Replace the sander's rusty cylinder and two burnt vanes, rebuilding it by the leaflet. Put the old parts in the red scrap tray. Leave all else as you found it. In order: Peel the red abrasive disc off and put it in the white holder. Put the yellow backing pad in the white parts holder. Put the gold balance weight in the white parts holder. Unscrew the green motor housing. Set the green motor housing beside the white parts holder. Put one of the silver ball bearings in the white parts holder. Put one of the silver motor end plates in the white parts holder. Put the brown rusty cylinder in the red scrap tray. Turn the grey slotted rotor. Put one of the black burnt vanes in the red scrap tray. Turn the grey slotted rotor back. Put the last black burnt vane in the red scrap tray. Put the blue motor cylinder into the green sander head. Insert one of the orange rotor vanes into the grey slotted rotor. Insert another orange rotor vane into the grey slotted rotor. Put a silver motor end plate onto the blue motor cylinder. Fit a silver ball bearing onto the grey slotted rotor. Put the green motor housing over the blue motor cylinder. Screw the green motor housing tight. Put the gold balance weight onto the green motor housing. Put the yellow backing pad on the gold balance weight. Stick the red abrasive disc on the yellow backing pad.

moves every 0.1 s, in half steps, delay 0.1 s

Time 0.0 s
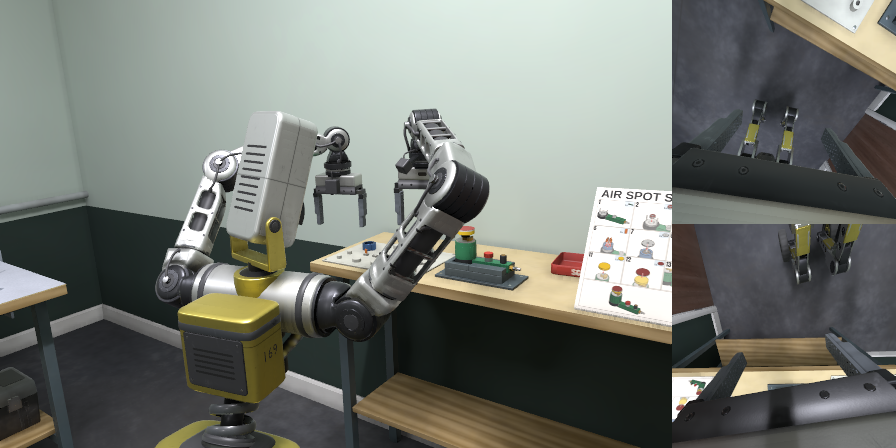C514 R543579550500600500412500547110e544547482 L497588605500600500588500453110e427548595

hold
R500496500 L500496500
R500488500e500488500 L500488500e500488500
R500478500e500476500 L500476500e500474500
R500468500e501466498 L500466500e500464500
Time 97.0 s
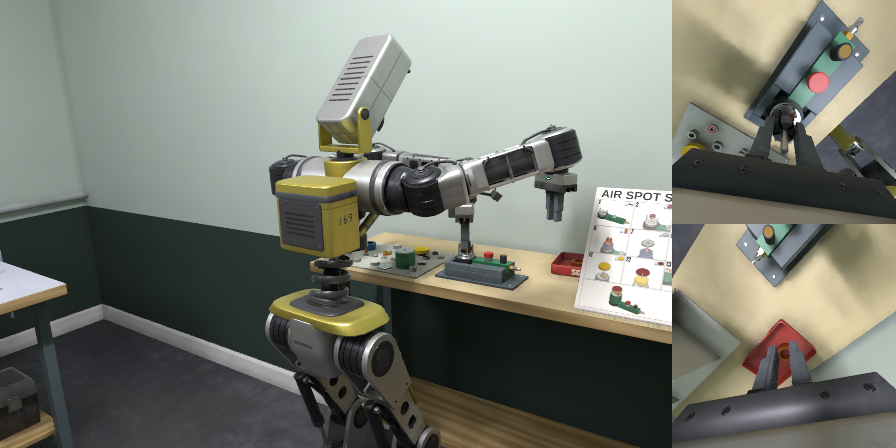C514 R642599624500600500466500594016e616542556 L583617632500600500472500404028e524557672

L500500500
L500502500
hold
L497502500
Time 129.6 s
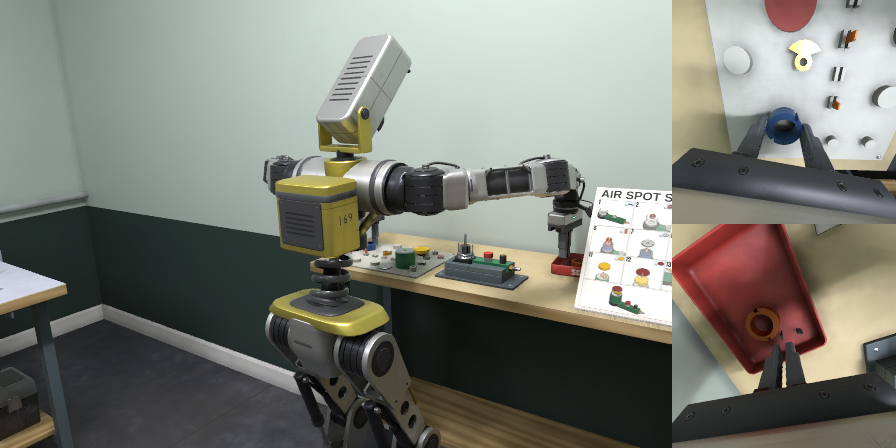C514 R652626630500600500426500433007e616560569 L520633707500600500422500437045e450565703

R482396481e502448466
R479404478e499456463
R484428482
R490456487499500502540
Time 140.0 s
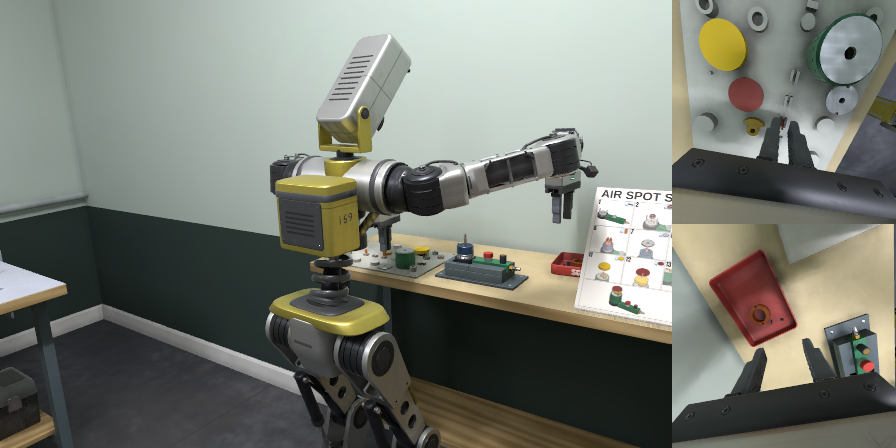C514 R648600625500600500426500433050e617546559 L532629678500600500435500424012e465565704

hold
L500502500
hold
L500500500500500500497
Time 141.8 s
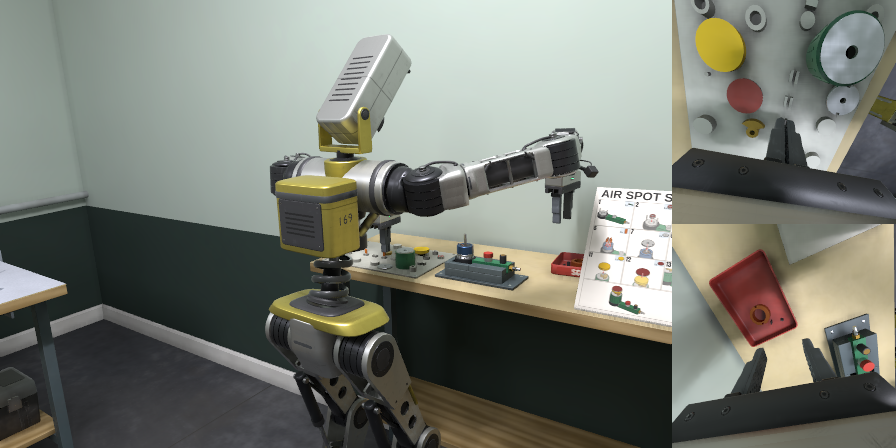C514 R648600625500600500426500433050e617547559 L532628678500600500434500424002e465564704

L504428498500502500500
L514428486500506500500
L531438468500512500500
L554454446500520500500e576470489
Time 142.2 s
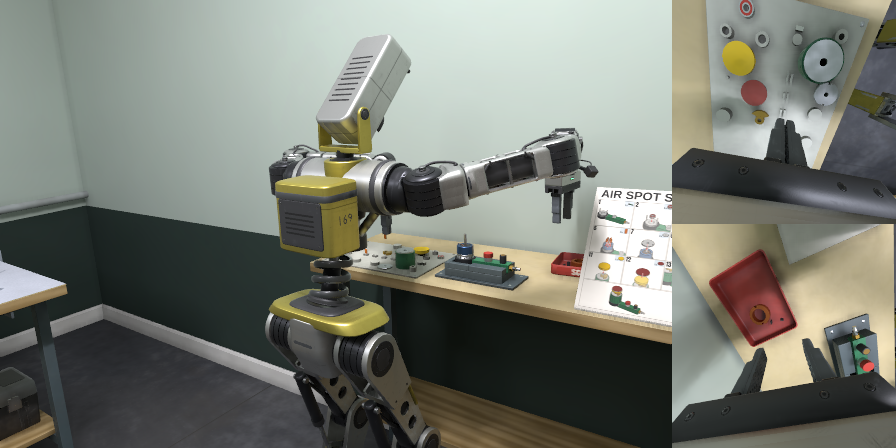C514 R648600625500600500426500433050e617547559 L534613676500600500432500427002e466558704

L572468430500526500500
L579474422500530500500
L580474421500530500500
L580474421500530500500
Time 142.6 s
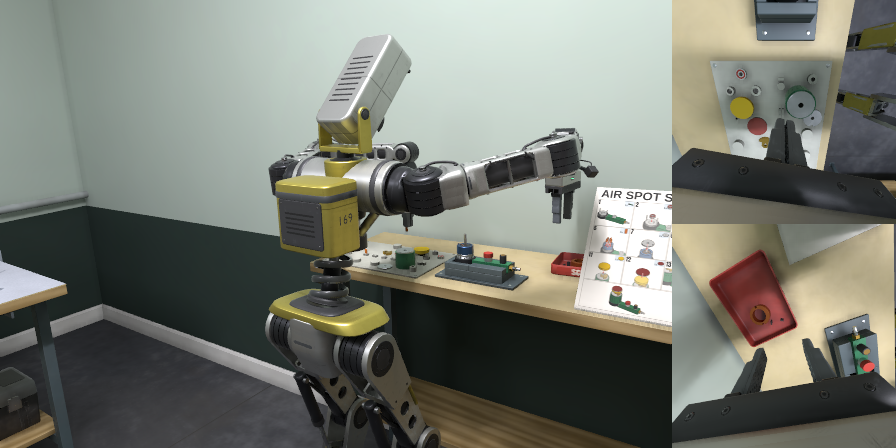C514 R648600625500600500426500433050e617547559 L550606660499600500418500442002e486553700

L580474421500530497500e594480445
L579474422500530497500
L579472422500530500500
L577474424500530500500
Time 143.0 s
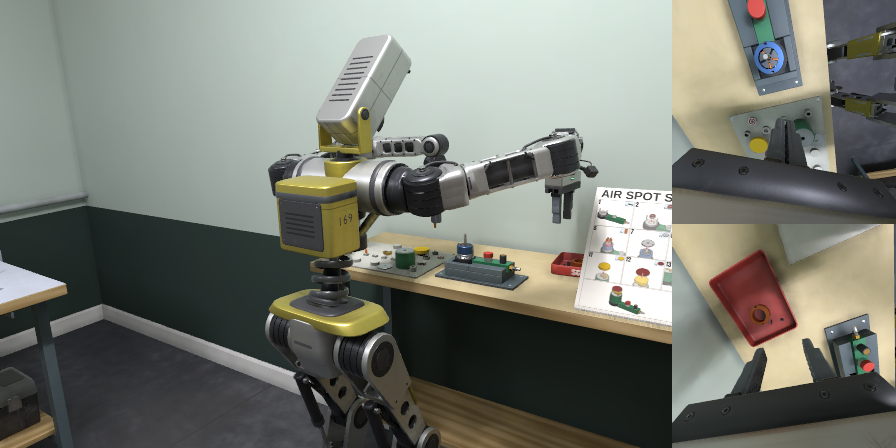C514 R648600625500600500426500433050e617547559 L568600643499600500407500463002e508550688

L572480427500528497500
L555500444500520497500
R500500500 L540520463500514497500
L521532484e516510480
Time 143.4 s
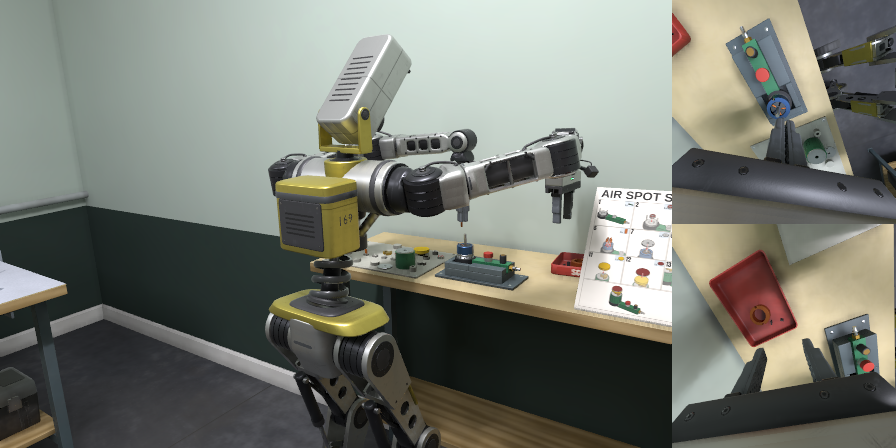C514 R648600624500600500426500433050e617547559 L582598628500600500402500480002e523549672

L505534497500502500500
L500520500
hold
L500500500
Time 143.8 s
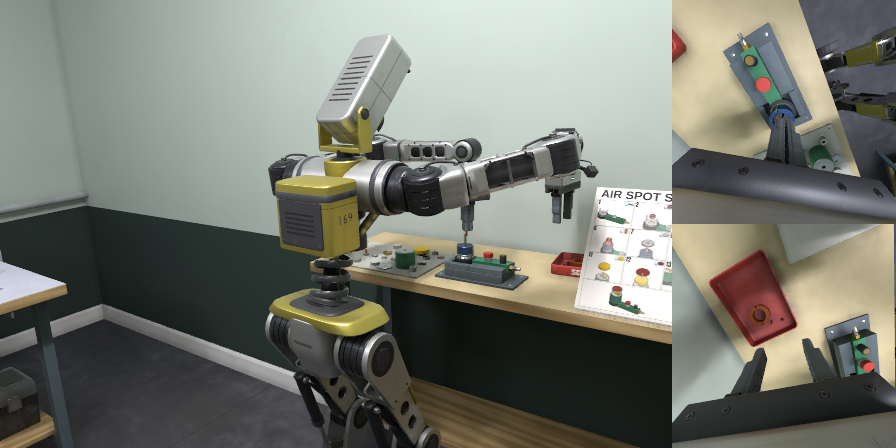C514 R648600625500600500426500433050e617547559 L584603627500600500402500483002e525551669

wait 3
L500502500
L501502498
L501506498
L501508498
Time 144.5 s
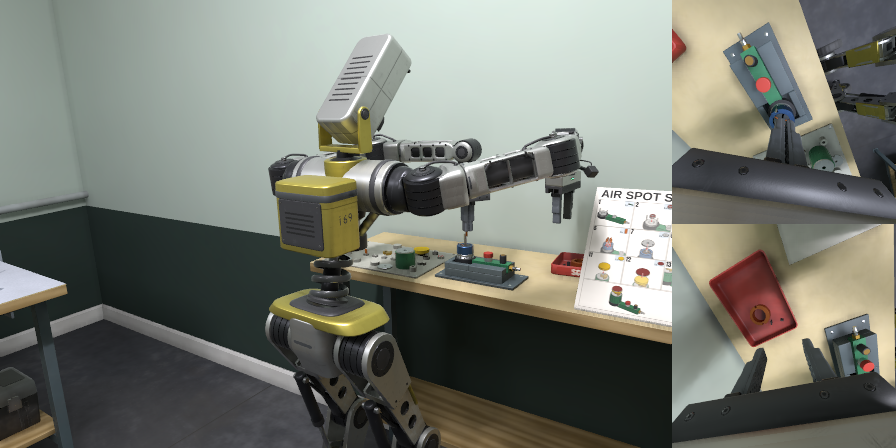C514 R648600625500600500426500433050e617547559 L584604627500600500402500482002e525551669

L500510500
L500510500
L500510500
L498510499
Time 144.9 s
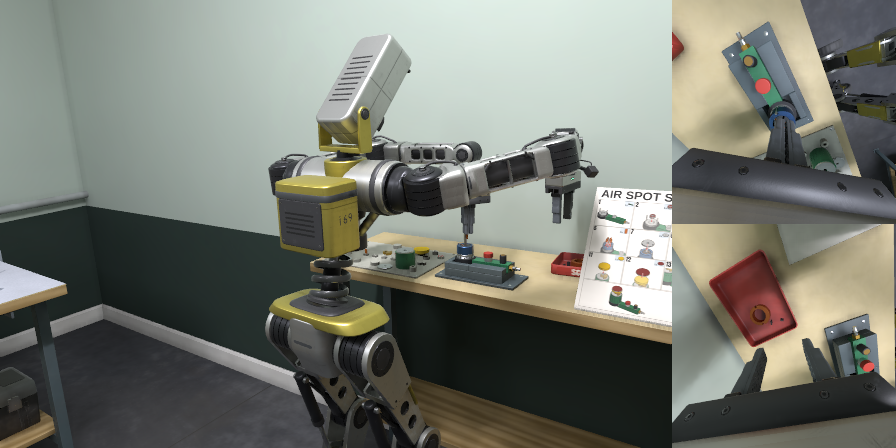C514 R648600625500600500426500433050e617547559 L584606627500600500402500482002e526552669

L498510499
L500510500
L502510501
L502510501
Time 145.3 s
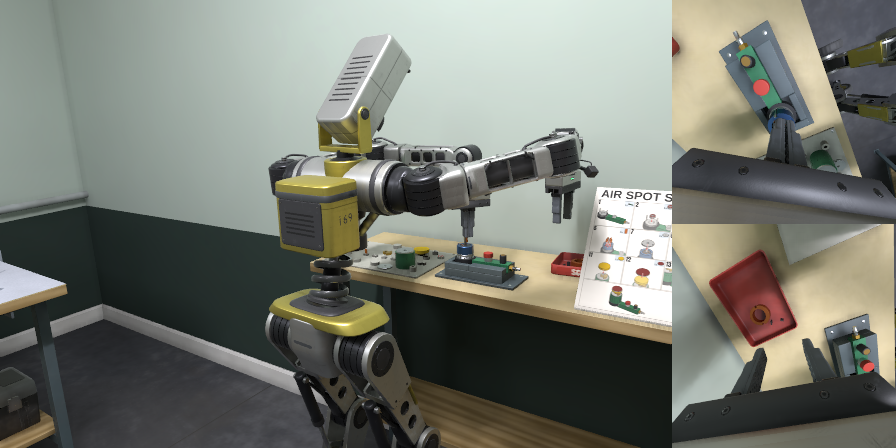C514 R648600625500600500426500433050e617547559 L584608627500600500402500483002e526554669

L500510500
L500510500
L500510500
L500510500
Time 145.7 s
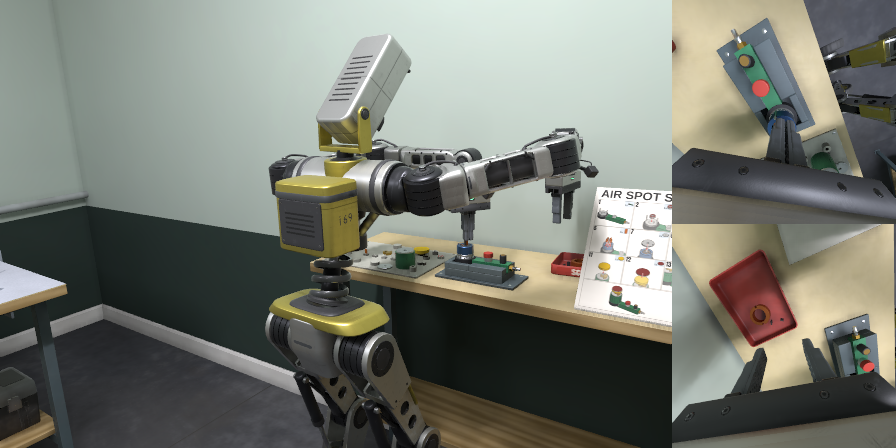C514 R648600625500600500426500433050e617547559 L584610627500600500402500483002e526555669

L500508500
L500508500
L500510500
L500510500
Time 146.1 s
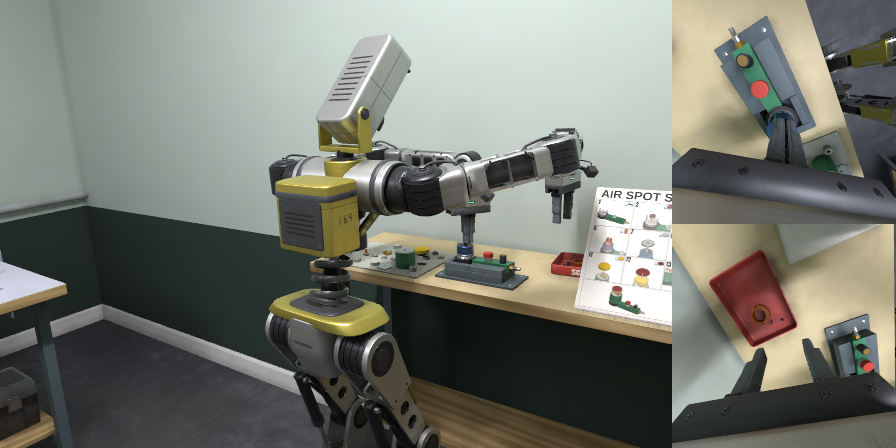C514 R648600625500600500426500433050e617547559 L584612627500600500402500482002e526556669

hold
hold
hold
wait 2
L500500500500500500510
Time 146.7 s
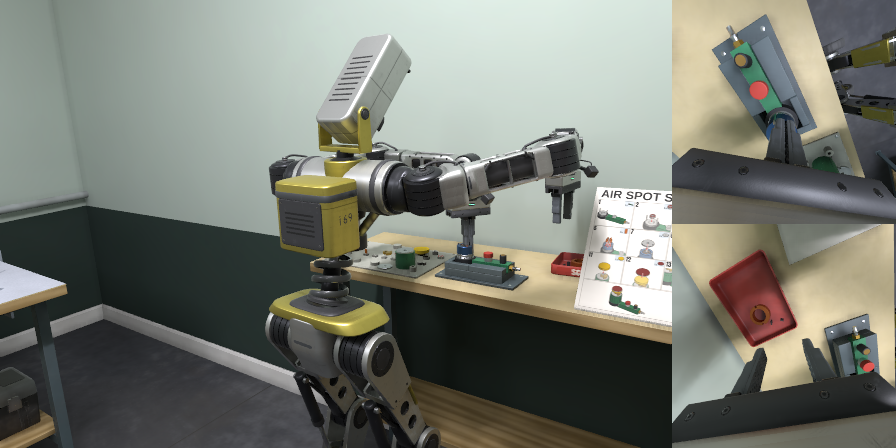C514 R648600625500600500426500433050e617547559 L584613627500600500402500483002e526557669

L500500500500500500507
hold
hold
L500490500
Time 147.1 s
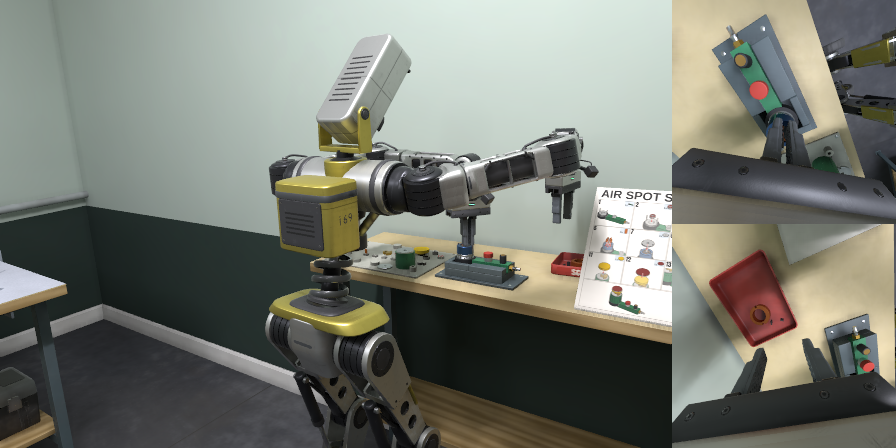C514 R648600625500600500426500433050e617547559 L584613627500600500402500483007e526557669

L500474500
L499450502
L497426503500498500500e496458499
L481434518500494500500e482460519
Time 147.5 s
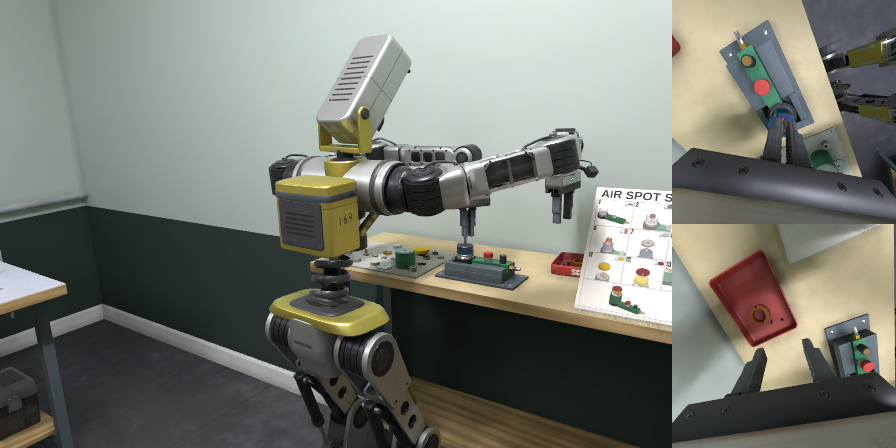C514 R648600625500600500426500433050e617547559 L584605627500600500402500482007e526554669

L452468546500486500500e459480554
L429498569500478500500e437496578
L421516578500476500500
L419524578499474502505
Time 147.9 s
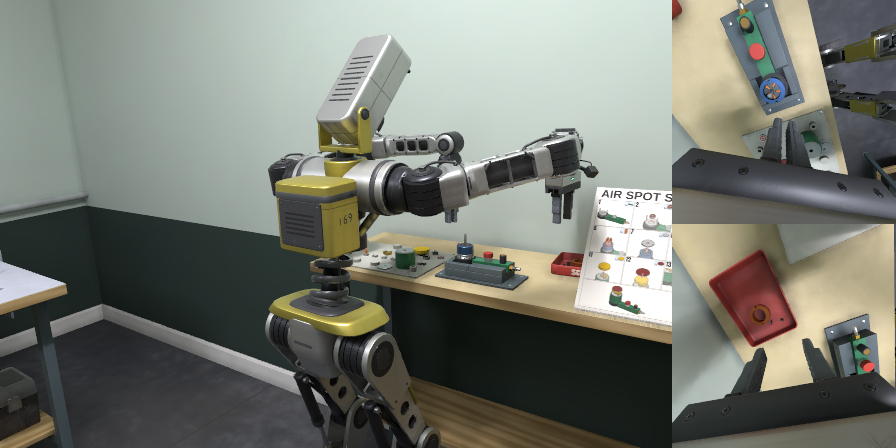C514 R648600625500600500426500433050e617547559 L572599638501600500405501470007e517548680

L417528577499474502500
L416528578499474502500
L417528580500476503500e403514553
L419528578500476503500e397510545
